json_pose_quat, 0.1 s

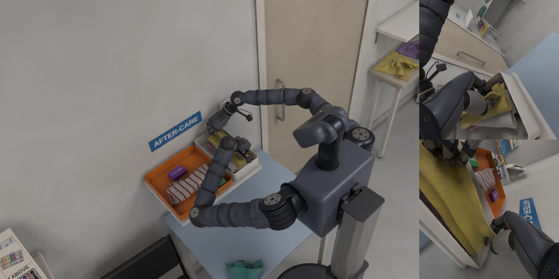R 693 16 413, 45 6 -89, -14 99 0, 0, tips 16 42 122, 21 58 125, 4 55 124, -13 52 121, -27 54 110. L 487 34 411, 27 3 -96, -10 99 0, 2, tips 16 -40 123, 21 -57 125, 4 -57 125, -13 -52 122, -27 -54 109. Base. Camera -460 776 1763, 60 -37 -71, -63 -77 -13
{"right": {"position": [0.693, 0.016, 0.413], "rotation": [0.233, -0.067, 0.970, 0.016], "gripper": 0.000, "thumb": [0.016, 0.042, 0.122], "index": [0.021, 0.058, 0.125], "middle": [0.004, 0.055, 0.124], "ring": [-0.013, 0.052, 0.121], "little": [-0.027, 0.054, 0.110]}, "left": {"position": [0.487, 0.034, 0.411], "rotation": [0.137, -0.051, 0.989, 0.007], "gripper": 0.002, "thumb": [0.016, -0.040, 0.123], "index": [0.021, -0.057, 0.125], "middle": [0.004, -0.057, 0.125], "ring": [-0.013, -0.052, 0.122], "little": [-0.027, -0.054, 0.109]}, "base": [0.000, 0.000, 0.000]}

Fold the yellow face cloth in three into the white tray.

{"right": {"position": [0.692, 0.024, 0.410], "rotation": [0.234, -0.067, 0.970, 0.016], "thumb": [0.016, 0.048, 0.121], "index": [0.021, 0.053, 0.123], "middle": [0.004, 0.054, 0.124], "ring": [-0.013, 0.053, 0.121]}, "left": {"position": [0.487, 0.041, 0.408], "gripper": 0.000, "thumb": [0.016, -0.047, 0.120], "index": [0.021, -0.052, 0.123], "middle": [0.004, -0.056, 0.124]}}
